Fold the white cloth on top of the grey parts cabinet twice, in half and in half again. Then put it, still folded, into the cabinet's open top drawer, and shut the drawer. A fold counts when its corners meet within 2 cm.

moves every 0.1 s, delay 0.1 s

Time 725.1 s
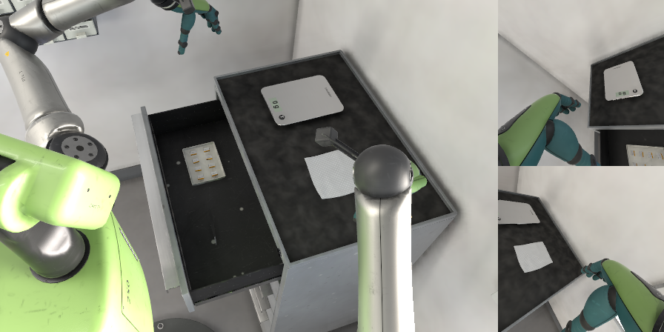C554 R563654340499600502570500572096t515488623i521606624m504606625r487607622l472604602e543652250 L473654454499600501431500428096t515512623i521394624m504394625r487393622l472396602e375635426

hold
Lm500502500
Li498500500m500519499r500511501l500502501
Li496500500m500544485r500542494l502524507
Li495500500m501554462r502563467l506554496
Lm502540457r503549448l507560468
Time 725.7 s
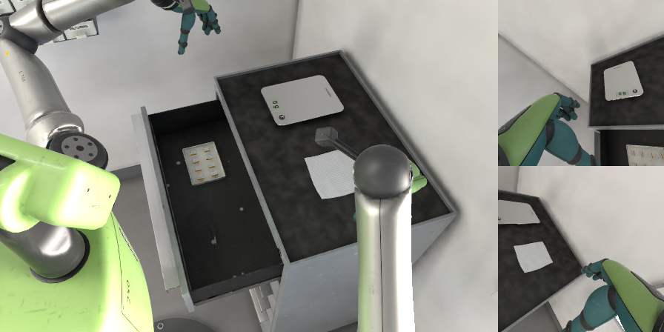C554 R563654340499600502570500572096t515488623i521606624m504606625r487607622l472604602e543652250 L473654454499600501431500428085t515512623i518395624m504429616r487424619l473412608e375635426

Li498500500m502516470r502522458l505537455
Lm501504488r501503481l501510466
Lm500501494l500500486
Lm500500496r500500498l500498495
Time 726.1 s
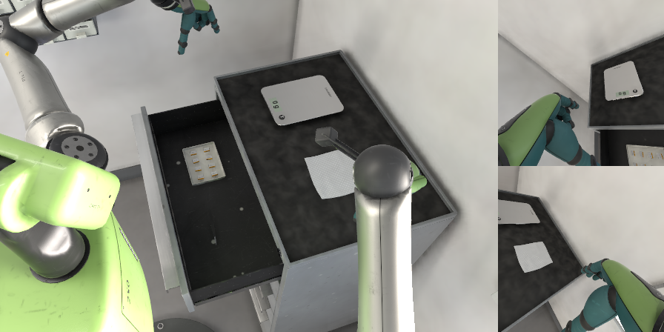C554 R563654340499600502570500572096t515488623i521606624m504606625r487607622l472604602e543652250 L473654454499600501431500428072t515512623i515395624m506456578r490461571l478462564e375635426

Rm500498500 Lm500500497r500499496l501499497
Ri498500500m500481499r500489501l500498501
Ri496500500m500456485r500458494l502476507 Lr500500498l500500499
Ri495500500m502446462r502437467l506446496 Lr500500499
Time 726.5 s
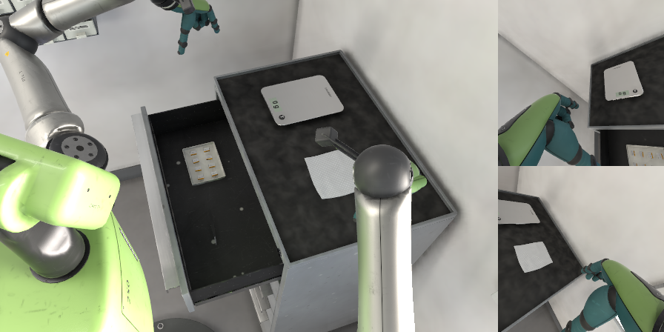C554 R563654340499600502570500572096t515488623i520606624m504593625r487599622l472602604e543652250 L473654454499600501431500428072t515512623i515394624m506456575r490460567l479461560e375635426

Rm502460457r503451448l507440468
Ri498500500m502484470l505463455
Rl501490466
Rm500499494l500500486
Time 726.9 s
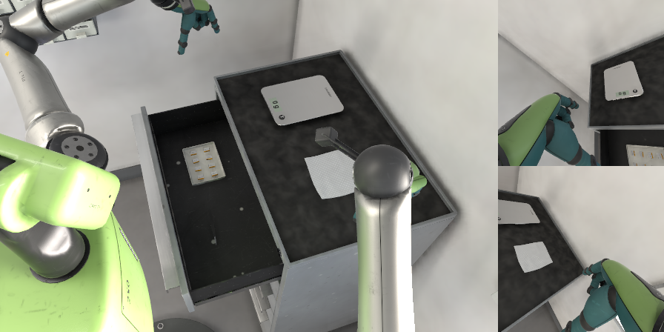C554 R563654340499600502570500572071t515488623i516605624m506544580r490540572l479538570e543652250 L473654454499600501431500428072t515512623i515394624m506457575r490460566l479461560e375635426

Ri500499500m500500496r500500495l500501494
R501505504501502501500t500506501i500494501m500500497 L508505497499502499500t500494502i500505502
R502513509503504502500t500511501i500489501 L520512492497504498500t500489502i500511502
R503520515505506503500t500512501i500486501 L532518488496505498500t500489501i500511501
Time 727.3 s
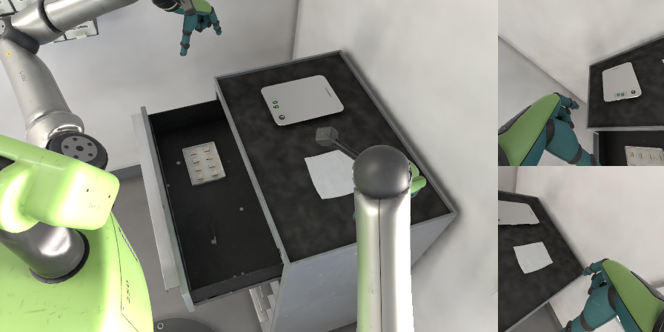C554 R563656341498600503571500570065t515492624i515601625m506544575r490540567l479539560e543652250 L476656452501600500429500429067t515509624i515398625m506457575r490460566l479461560e376636426

R503522518506508503500t500513500i500486500 L538521486495507497500t500489500i500512500
R503525520507509503500t500512500i500487500 L540523485494508496500t500491499i500510499
R503526520507509504500t500513500i500489500 L540524486494507496500t500490500i500511500
R503528520507509504500t500506500i500495500 L541523485494507497500t500488500i500511500
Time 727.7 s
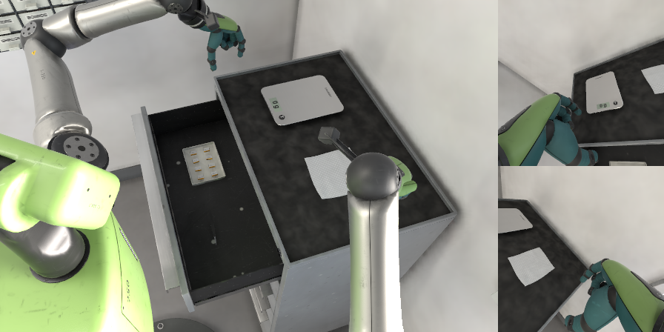C554 R564666349494599513579497561040t515508624i515583625m506544575r490540566l479539560e543659253 L493665446505600491422498437044t515495624i515414625m506457575r490460566l479461560e387642433

R503528520507509504500t500504500i500496500 L540523484494508497500i500505500
R503528520507509504500t500503500 L540523484495508496500t500497500i500504500
R502526520507509504500t500503500 L540523485495508496500t500498500
R503525519507509503500i500497500 L540522486494507496500i500503500
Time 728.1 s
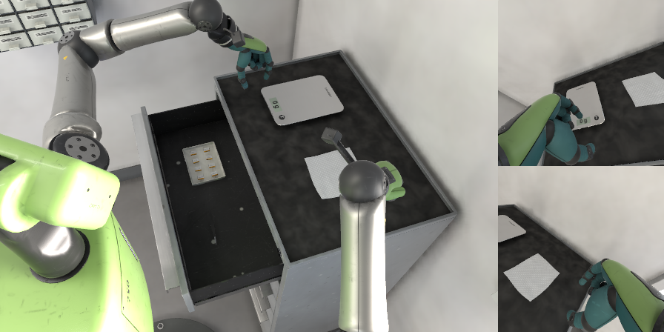C554 R565678358490597524587497549031t515514624i516577625m506544575r490540566l479539560e541668258 L511675439508598482415497447031t515486625i515422625m506457575r490460566l479461560e401653439

R503526520507509503500t500509499i500489499m500500498r500501498l500500498 L542521486494507496500t501489498i501512498m500500497r500500498l500500498
R502525518507509504500t500503500i500498500m500500499r500501500l501500500e494516509 L542521486495507496500t500497500i500503500m500500499r500500499l501500500
R502523517507509504500t500499500i500504500m500500501e494515508 L542522486495508496500t499501500i499496500
R502520514507509504500m500500501r500500501l500500501e494515507 L541522486495508496500i499493501r500500501l500500501
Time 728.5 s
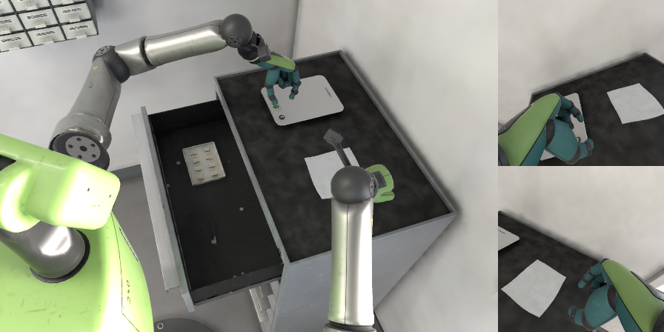C554 R566689367488593535593498536023t515519624i516572625m506544573r490541566l479539559e539676262 L530685432510595472410497457022t516480624i516428625m506457573r490460565l479461559e418665440

R502518514507509503500t500498500 L541521486494507496500t500503500m500500501
R503519515505507502500 L540522485494508496500
R503522517 L538524485494508496500
R503523519 L534526484495506497500e528516490
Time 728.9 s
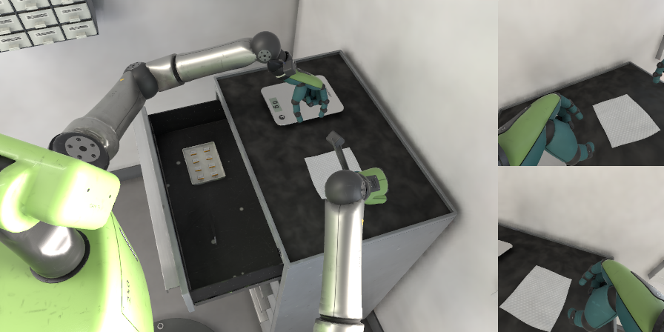C554 R567698374488589544597500526029t515517624i515577625m506544574r490540566l479539560e536682266 L547695425511592462405499470029t515484624i515423625m506457574r490460566l478461560e434675437

R504522518 L531528482
R504518515 L526526483
R504516513 L520523484
R503511509 L511516489
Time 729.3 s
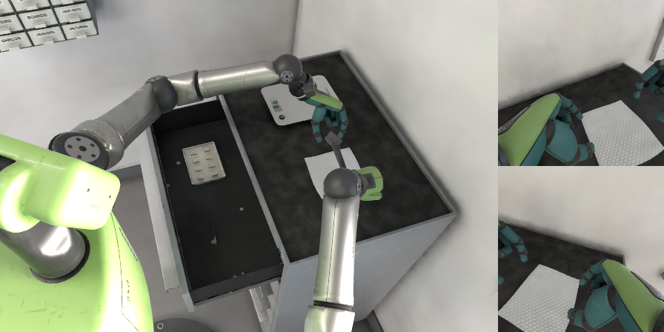C554 R569707381488589544597500526029t515517624i515577625m506544574r490540566l479539560e533685273 L560706417511590459404500473029t515484624i515423625m506457574r490460566l478461560e446682432

R501504504 L504507495
hold
hold
R500501500 L500501501
R500508503 L501508499
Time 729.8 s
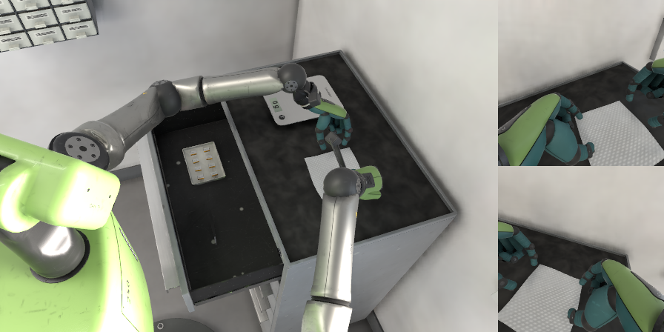C554 R570709383488589544597500526029t515517624i515577625m506544574r490540566l479539560e532686275 L562709415512590459404500473029t515484624i515423625m506457574r490460566l478461560e448684430

R500515506 L502516497
R500518507 L502519497
R499518505 L502517498
R500515502e498504501 L501514499
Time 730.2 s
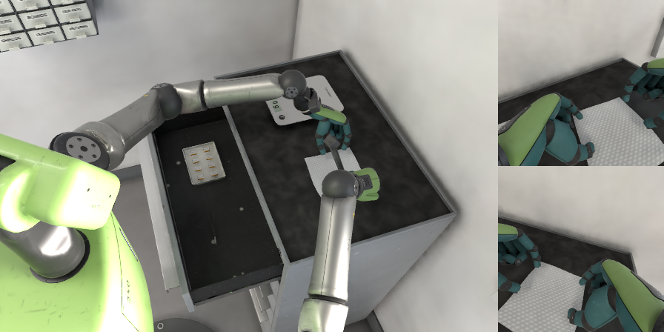C554 R570714385488589544597500526029t515517624i515577625m506544574r490540566l479539560e530688277 L563715414512590459404500473029t515484624i515423625m506457574r490460566l478461560e448686429

R501511501e499502500 L501511499
R501506500e500501500
L500502500
hold
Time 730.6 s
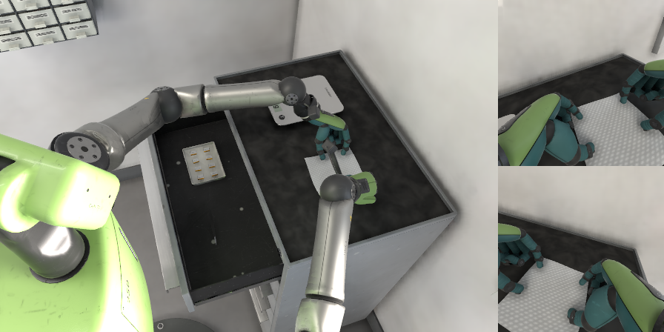C554 R570719386488589544597500526028t516517624i515577625m506544574r490540566l479539560e529689277 L563719414512590459404500473029t515484624i515423625m506457574r490460566l478461560e448688429

Lt499500500
Rt499503500i499498500 Lt499496500i500503500
Rt499505500i499496500 Lt500494500i500505500
Ri500496500
Ri500496500 Lt499495500i500505500
Rt499504500i500496500 Lt499496500i500505500
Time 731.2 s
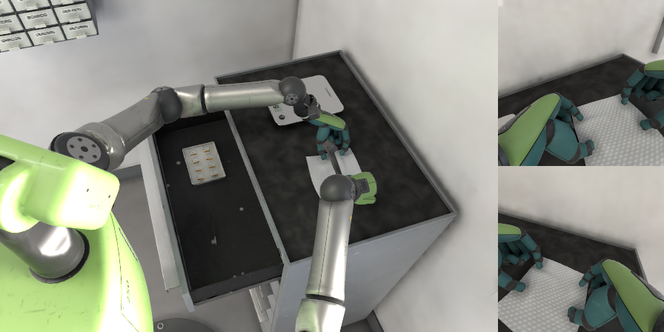C554 R570719386488589544597500526025t516519624i515574625m506544574r490540566l479539560e529689277 L564719414512590459404500473023t516480624i515426626m506457574r490460566l478461560e448688429

Rt499504500i500496500 Lt499496500i500505500
Rt499505500i500496500 Lt499495500i500506500
Rt499505500i500496500 Lt499495500i500506500
Rt499505500i500496500 Lt499495500i500506500
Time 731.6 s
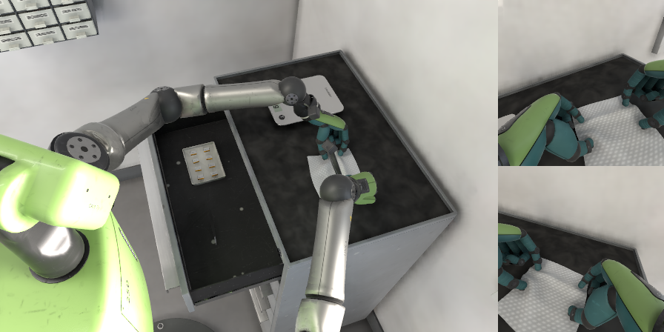C554 R570719386488589544597500526021t516521625i515570625m506543574r490540566l479539560e529689277 L564719414512590459404500473017t516476625i516432626m506457574r490460566l478461560e448688429

Rt499506500i500495500 Lt499495500i500506500
Rt499506500i500495500 Lt499494500i500507500
Rt499507499i500495500 Lt498494499i500507499
Rt498507499i500495500 Lt499494499i501508499
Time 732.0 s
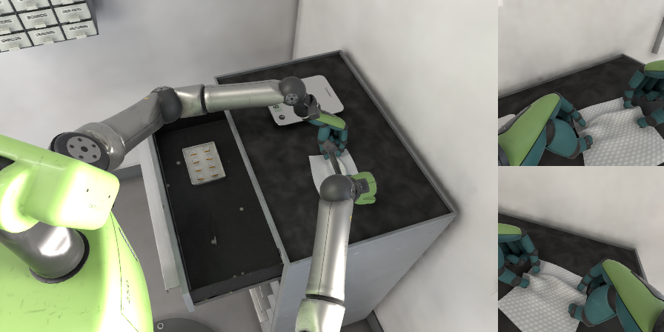C554 R570718386488589544597500526014t517524625i515564625m506543574r490540566l479539560e529689277 L564719414512590459404500473008t516471625i516439626m506457574r490460566l478461560e448688429

Rt498506499i500495500 Lt499494500i501506500
Rt498505500i500495500 Li501504500
Rt499504500i501494500 Lt498495500i500505500
R500502500t499505500i501494500 Lt498493499i500505499
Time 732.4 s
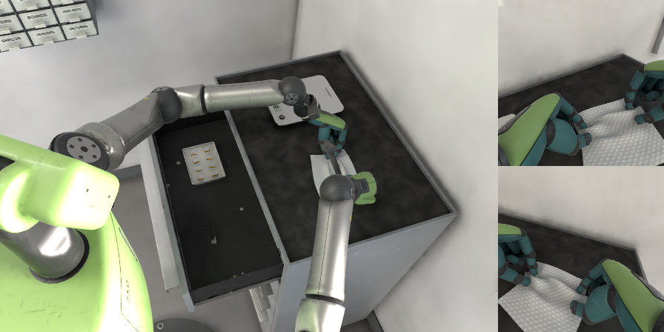C554 R570718386488589544597500526006t516530625i516558626m506544574r490540566l479539560e529689277 L563719414512590459404500473001t517467625i517447626m506457574r490460566l478461560e448688429

R501499500t499506500i501494500 L500499500t498492499i500505499
R501495500t499506499i501494499 L500495500t499493499i501504499
R501489500t499506500i501494499 L501489500500500499500t499493499
R500486500501500499500t500505500i501495499 L501486500500500498500t500492498i501506498r500500499l500500499
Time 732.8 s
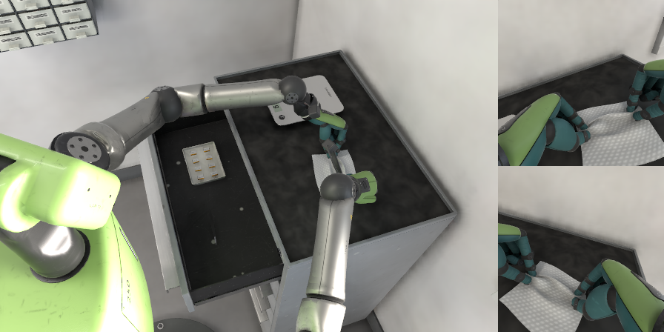C554 R570717386488589544597500526000t515536624i517551626m506544574r490540566l479539560e530688277 L564717414512590459404500473000t516463625i517448626m506457574r490460566l478461560e448687429

R500491500t500506500 L500491500t500487496i502512496m500500497r500500497l500500497
R500498500500500499500t500508499 L500497500t501482493i503517493l501500497
Rt500508498i500496499 Lm500500497r500500497
R500500500t501513496i501490497m500500498r500500498l500500498 Lm500500497r500500497l501499498
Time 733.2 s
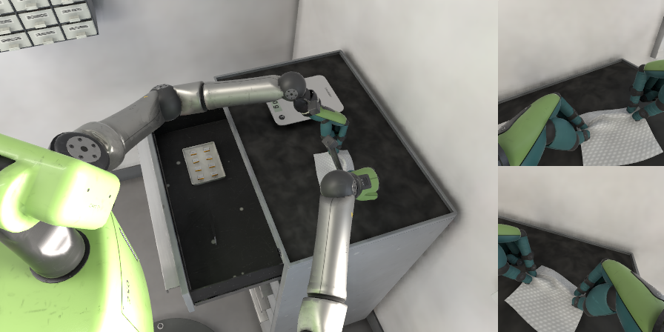C554 R570714386490589545597498526000t515537626i517551626m506544574r490540566l479539560e530687277 L564714414513590459404502473000t516462625i517449626m506457572r490460563l479461557e448686429

Rt502518494i502484494m500500497r500500497l501500497 Lm500500497r500500497l501499498
Rt502519493i503483493m500500497 Lt501483494m500500497r500500497l500500498
Ri503483493m500500497r500500497l501501497 Lm500500497r500500497l500500498
Rm500500497r500500497 Lm500500497l500500498
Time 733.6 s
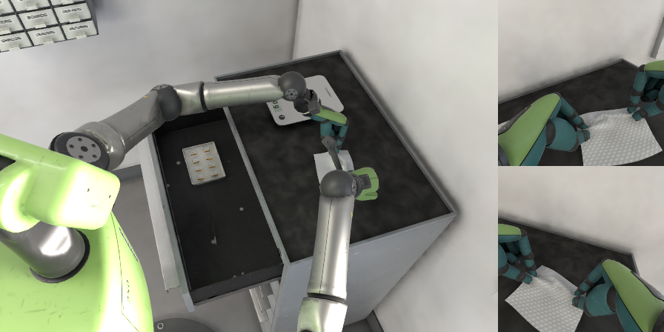C554 R570714386490589545597498526000t514538625i517552626m506544571r490540563l479539557e530687277 L564714414513590459404502473000t516462625i517449626m506456568r490460560l479460554e448686429

Rm500500497l500500498 Lm500500497r500499498l500499498
Rm500500497r500500497l500500498 Lm500500497r500499498l500499498
Rm500500497l500500498 Lm500499498
Rm500500497r500501497l500501498 Lm500499498r499499499l500499499
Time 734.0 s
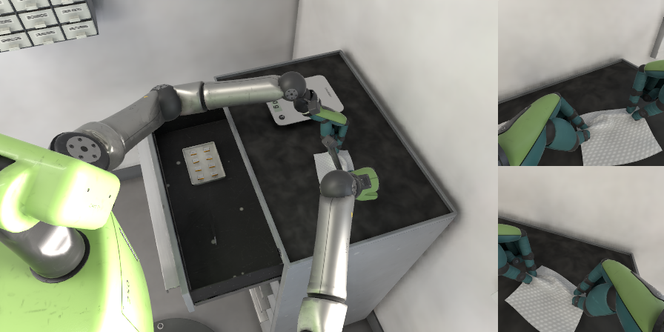C554 R570714386490589545597498526000t515538625i518552626m506544567r491540560l479540554e530687277 L564714414513590459404502473000t516462625i517449626m506456564r490459557l478459552e448686429

Rm500500497l500501498 Lm500499499
Rr499501498 Lr500498499
Rm500501498l500501499
Rr499501499l500501499
hold
R500494500500500499500t501517494i501484494r500501499 L500494500501500498500t501484494i503515494
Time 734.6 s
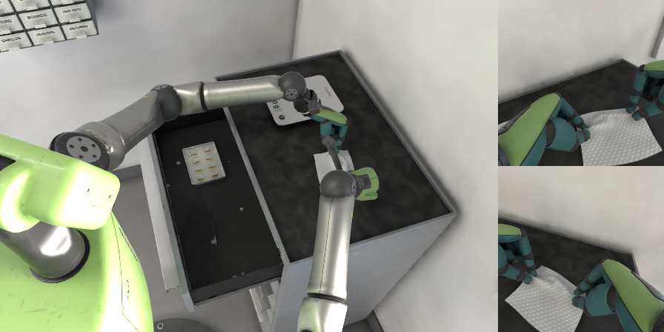C554 R570714386490589545597498526000t515538625i518552626m506545563r490542557l478541551e530687277 L564714414513590459404502473000t516462625i517449626m506455563r490457556l478458551e448686429

R501484500501500497500i501485494r500501499 L501485500501500497500t501485495
R502477501502500495500t502516494 L501479501501500496500i501514494
R502475501502500494500t502516495i502486495 L501475502502500494500t499486495
R502478501501500494500t502515495 L501477502502500494500i498513495
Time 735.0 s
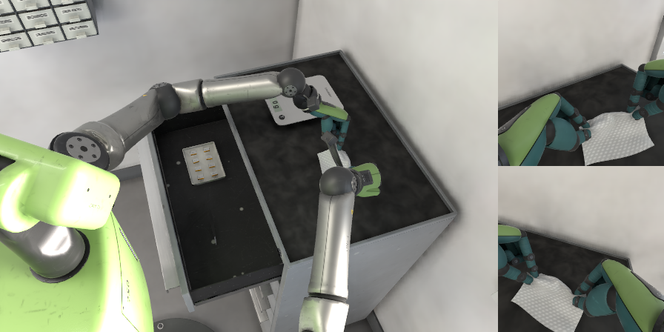C554 R571708386493588546596494526000t514538625i517552626m506545563r490543556l478542551e531686276 L564709414517590460404506473000t518462625i521449626m506455563r490457556l478458551e448685430

R502482501501500495500e504491499 L502481501501500495500
R502488501501500497500 L502489500501500496500t501487496
Ri502487495 L501495500
L500499500
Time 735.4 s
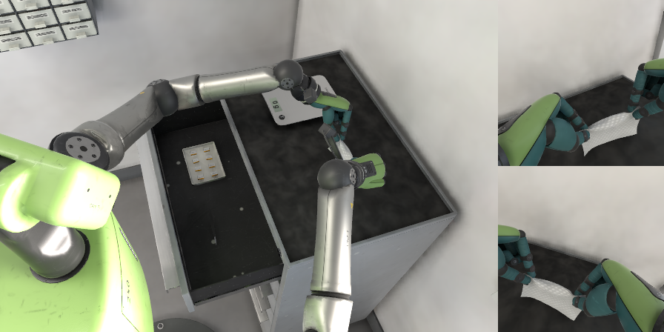C554 R572700386500588548596486525000t514537625i517551626m506545563r490543556l478542551e533682276 L565701415524590462405514473000t515463625i517449625m506455563r490457556l478458551e447684431

hold
hold
hold
hold
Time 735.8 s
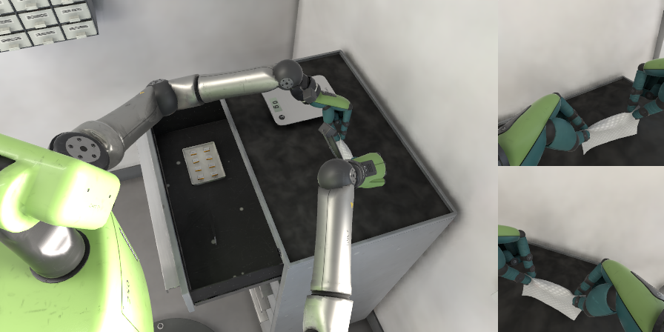C554 R572700387500588548596486526000t514538625i516552626m506545563r490543556l478542551e533682276 L565700415524589462405515473000t515462625i517449625m506455563r490457556l478458551e447684431

hold
hold
hold
hold
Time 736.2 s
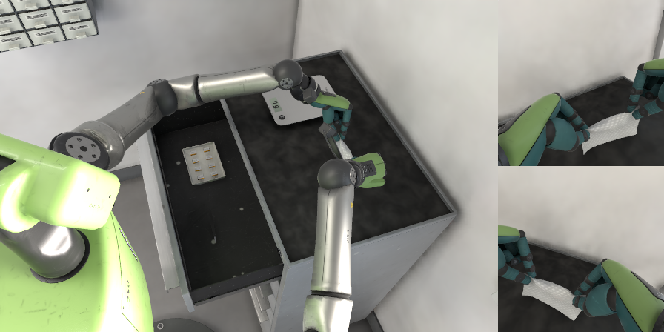C554 R572700387500588548596486526000t514538625i516552626m506545563r490543556l478542551e533682276 L565700415524589462405514473000t515462625i517449625m506455563r490457556l478458551e447684431

hold
hold
R495505498501500494500 L495505499501500495500
R490510496503500489500 L490511498503500489500e474506505
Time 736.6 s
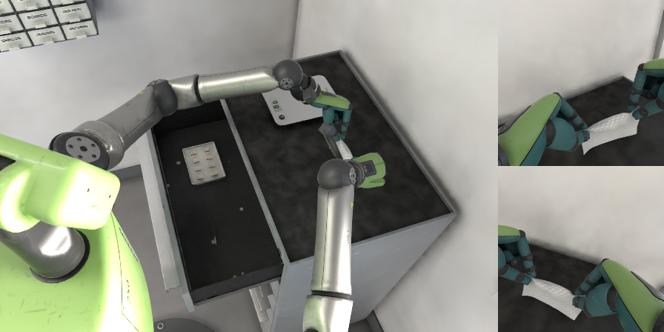C554 R572700387501588548596485525000t514538625i516552626m506545563r490543556l478542551e533682276 L565700415525589463405516473000t515463625i517449625m506455563r490457556l478458551e447684431

R485515496504500487500 L486516497504500487500e467507505
R484518496504500487500 L484518495503500487500
R482519496504500487500 L481519495503500487500
R480518495503500487500 L479518495503500487500
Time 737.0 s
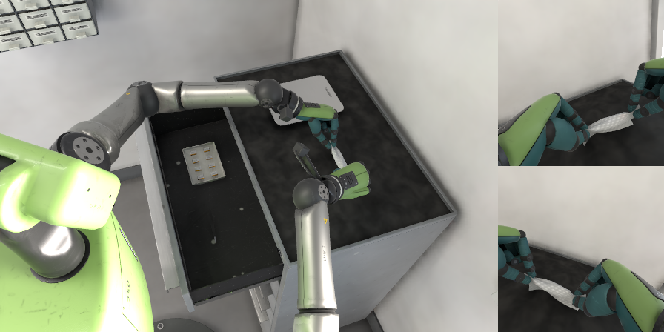C554 R566706385518583553591465524000t514538625i516552626m506545563r490543556l478542551e531690271 L559707413542585467410535475000t515463625i517449625m506455563r490457556l478458551e434687433

R479518495503500488500e491519490 L479516495503500487500
R480517495503500489500e492517491 L480515494503500489500
R482514494503500492500 L481514494502501492500
R483512495502500495500 L483513494501501495500
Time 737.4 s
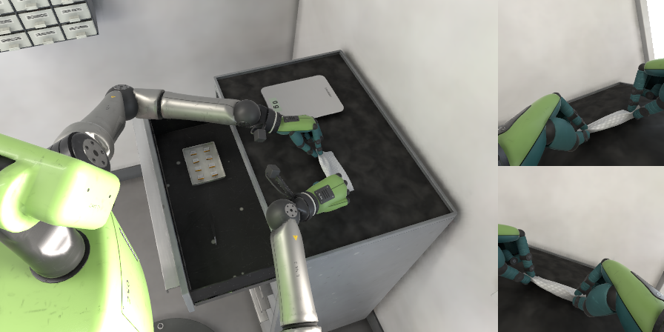C554 R557714382532576556583449522000t514538625i516552626m506545563r490543556l478542551e527699266 L551713411556578471417551477000t515463625i517449625m506455563r490457556l478458551e419690432

R489509497 L489509497501500497500
R494505498500500499500 L495505498
R495504498 L495504498
R494503498 L493503498
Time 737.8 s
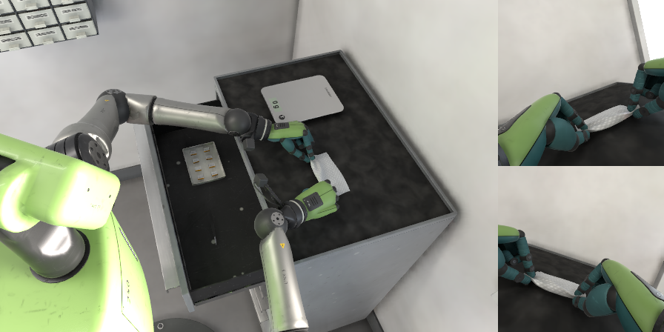C554 R553717381535574557581446521000t514538625i516552626m506545563r490543556l478542551e525704264 L546716409559576472420555478000t515463625i517449625m506455563r490457556l478458551e413692431

R495501498 L495502499
R498501499t502511497i502490497 Lt501488496i502511496
Rt501509498i501493498m500500502r500500501l501500501 Lt501489497i502510497r499500500
Rm500499503r500499502l501499502 Lt501488496i502511496
Ri501492497
